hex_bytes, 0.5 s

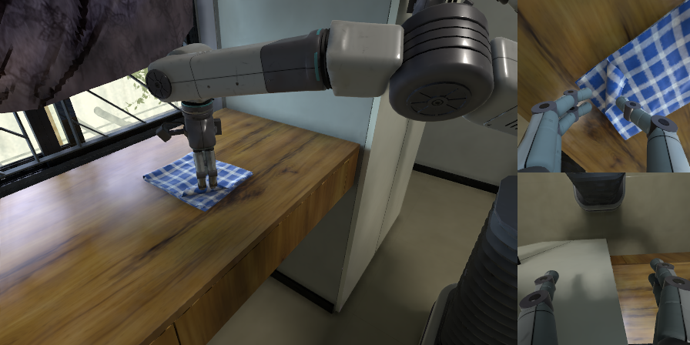R 388 161 775, 0 100 0, -62 0 -78, 126, tips 0 -75 146, 12 74 147, -12 74 147. L -126 354 557, -3 100 4, -27 -5 96, 34, tips 0 26 145, 12 -25 146, -12 -25 146. Camera 1250, -1 53 85, 100 2 0

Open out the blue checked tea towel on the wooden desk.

7FC8018028008008000008008008008008008008008008008CB86795A8257C97A1BB3800800800800800800800800800
